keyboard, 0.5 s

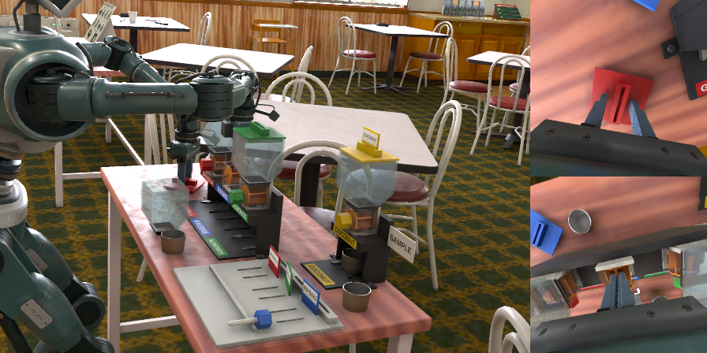R -30 499 1581, 0 100 0, 39 0 -92, 2. L -188 640 1845, 0 100 -1, -27 -1 -96, 39. Base. Camera 667, 3 31 95, 100 -8 0

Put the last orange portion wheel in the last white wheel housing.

R> f8 x2 L> f1
